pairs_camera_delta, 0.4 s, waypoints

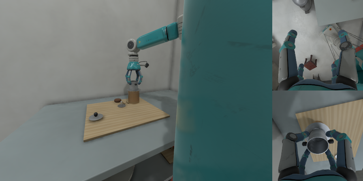R -15 -54 591, -1 97 23, -50 20 -84, 63, tips 0 -38 123, 38 0 124, 0 38 124, -38 0 123. L -332 -72 -20, 0 97 23, 50 -20 84, 126, tips 0 73 123, 73 0 123, 0 -73 123, -73 0 123. Head -60 14. Camera 232, 0 -97 -23

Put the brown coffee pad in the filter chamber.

R: position x=-21 y=-24 z=-4 rotation rx=-0.1 ry=-6.7 rz=-1.7 grip=-1 thumb thumb_x=+0 thumb_y=+0 thumb_z=+0 index index_x=+0 index_y=+0 index_z=+0 middle middle_x=+0 middle_y=-1 middle_z=+0 ring ring_x=-1 ring_y=+0 ring_z=+0 | L: position x=+0 y=+0 z=+0
